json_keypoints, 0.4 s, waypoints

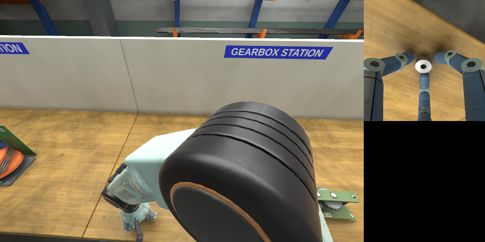R 209 378 15, 0 -1 -100, 5 100 -1, 36, tips 0 -27 147, 23 13 146, -22 13 146. Base. Camera 58 215 646, 75 4 -66, 6 -100 0
{"arm": {"points": [209.1, 379.0, 134.8, 207.7, 350.1, 15.0, 210.6, 406.4, 14.6], "thumb": [0.0, -27.0, 146.7], "index": [22.5, 12.8, 146.4], "middle": [-22.2, 13.0, 146.5]}, "base": [0.0, 0.0, 0.000]}

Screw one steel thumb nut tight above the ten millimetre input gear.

{"arm": {"points": [209.1, 379.2, 133.9, 208.4, 365.0, 14.0, 209.8, 391.6, 13.9], "thumb": [0.0, -14.2, 142.7], "index": [7.3, 4.4, 140.5], "middle": [-7.1, 3.9, 140.5]}, "base": [-0.2, -0.1, 0.000]}
